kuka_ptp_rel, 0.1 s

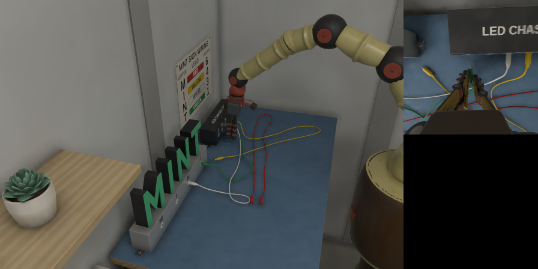R joints 27 37 24 69 2 45 -17, 678 -328 53, 9 -2 -100, -21 -98 0, 10. Torso joints 259. Base. Camera 571 1056 909, 15 -84 -52, -99 -15 -4

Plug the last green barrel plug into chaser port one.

PTP_REL {A1 -0.02, A2 0.77, A3 -0.37, A4 -0.88, A5 -0.01, A6 0.48, A7 0.04}
GRIP(0.0)
